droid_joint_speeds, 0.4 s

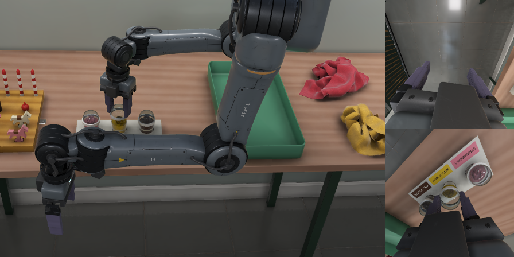R joints -1 -1 -9 92 -41 -92 -24, 396 -127 106, 0 0 -100, 96 -27 0, 47. L joints 3 0 14 97 -4 -100 -10, 438 336 160, 0 0 -100, 0 -100 0, 94. Torso joints 691. Base. Camera 135 1137 1132, 2 -76 -64, -99 -8 7

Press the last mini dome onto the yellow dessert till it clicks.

[0.02, 0.06, -0.07, -0.08, 0.03, 0.10, 0.04, 0.51, 0.00, 0.00, 0.00, 0.00, 0.00, 0.00, 0.00, 0.00, 0.000, 0.000, 0.000, 0.000]
